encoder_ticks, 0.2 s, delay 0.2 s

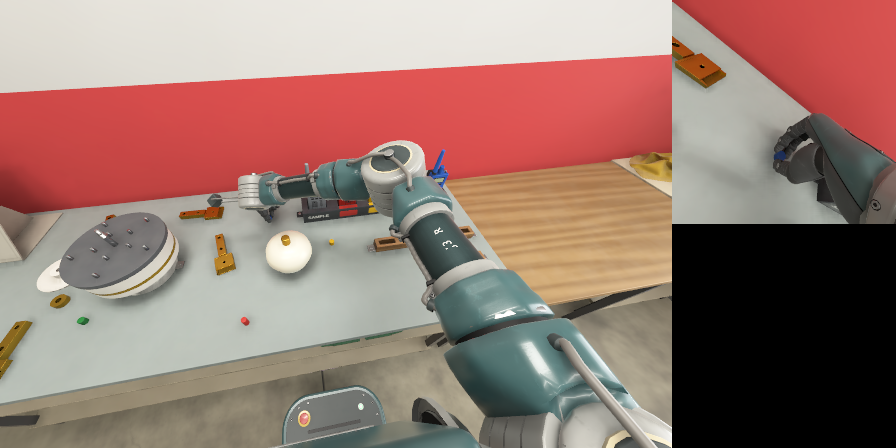R joints 88 2 -112 69 55 -60 85, 645 126 829, 1 0 -100, 100 0 1, 7, tips 15 35 125, 24 58 126, 6 57 126, -10 40 61, -21 40 55. Torso joints 658. Base. Head -9 50. Camera 131 -13 1375, 63 -10 -77, -16 -99 0
3046,2067,779,2834,2676,1371,3016,7,15,35,125,24,58,126,6,57,126,-10,40,61,-21,40,55,658,0,0,2048,1943,2618

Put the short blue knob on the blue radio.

3154,2116,828,2913,2762,1294,2982,0,16,49,121,23,51,124,5,51,123,-10,41,58,-21,41,52,661,0,0,2048,1944,2618
